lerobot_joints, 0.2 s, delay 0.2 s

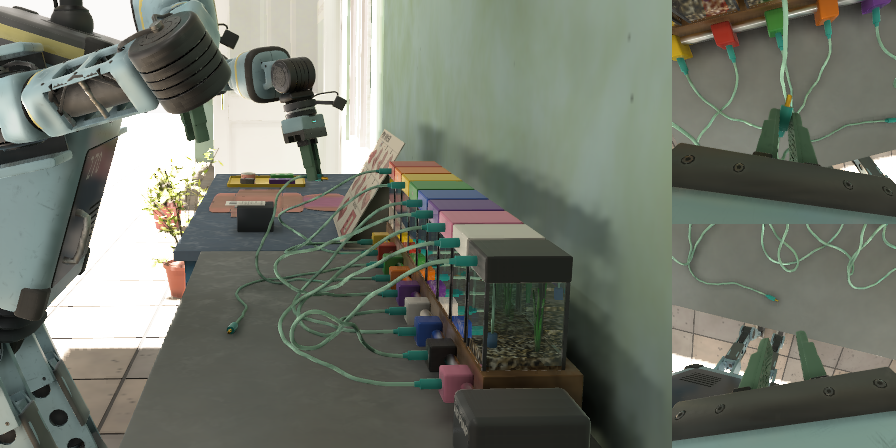R joints 119 41 -63 140 111 -101 76, 284 -138 1174, 19 10 -98, 44 -90 -1, 30. L joints 117 57 -96 112 90 -79 29, 485 259 1055, 21 -11 -97, -45 -89 1, 12. Torso joints 475. Base. Camera 420 -1527 1294, 6 98 -19, 100 -6 1
{"right_j1.pos": 119.4, "right_j2.pos": 40.9, "right_j3.pos": -63.2, "right_j4.pos": 139.5, "right_j5.pos": 110.9, "right_j6.pos": -101.0, "right_j7.pos": 76.1, "right_grip.pos": 27, "left_j1.pos": 117.4, "left_j2.pos": 57.1, "left_j3.pos": -95.5, "left_j4.pos": 112.0, "left_j5.pos": 90.3, "left_j6.pos": -78.6, "left_j7.pos": 28.6, "left_grip.pos": 11, "t1.pos": 475.3, "forward.pos": 0.0, "left.pos": 0.0, "turn_left.pos": 0.0}

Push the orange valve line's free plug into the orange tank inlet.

{"right_j1.pos": 119.3, "right_j2.pos": 41.0, "right_j3.pos": -63.3, "right_j4.pos": 139.6, "right_j5.pos": 110.9, "right_j6.pos": -101.0, "right_j7.pos": 76.0, "right_grip.pos": 27, "left_j1.pos": 114.9, "left_j2.pos": 50.3, "left_j3.pos": -95.8, "left_j4.pos": 89.0, "left_j5.pos": 87.0, "left_j6.pos": -77.8, "left_j7.pos": 33.3, "left_grip.pos": 0, "t1.pos": 475.3, "forward.pos": 0.1, "left.pos": 0.0, "turn_left.pos": 0.0}
